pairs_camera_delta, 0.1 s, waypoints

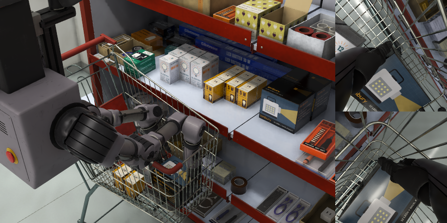R 64 209 1790, -52 34 79, 52 85 -2, 35, tips 69 88 87, 29 134 106, 5 142 113, -19 135 108, -42 114 94. L 25 189 1834, 71 65 -28, 23 -59 -78, 28, tips 56 -104 74, 30 -140 101, 5 -153 102, -20 -145 97, -44 -119 89. Base. Camera 1417, -3 -82 -57

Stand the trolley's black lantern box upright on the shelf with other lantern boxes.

R: position x=+2 y=+10 z=+7 rotation rx=+2.0 ry=+0.9 rz=-1.6 grip=-2 index index_x=+0 index_y=-1 index_z=+1 middle middle_x=+0 middle_y=-2 middle_z=+1 ring ring_x=+0 ring_y=-2 ring_z=+1 little little_x=+0 little_y=+0 little_z=+0 | L: position x=+0 y=+4 z=+1 rotation rx=-0.4 ry=+0.3 rz=+0.5 grip=+1 thumb thumb_x=+0 thumb_y=+0 thumb_z=+0 index index_x=+0 index_y=-3 index_z=-4 middle middle_x=+0 middle_y=+1 middle_z=+1 ring ring_x=+0 ring_y=+0 ring_z=+0 little little_x=-1 little_y=-2 little_z=-3 | base forward=+0 left=+0 turn_left=+0.0
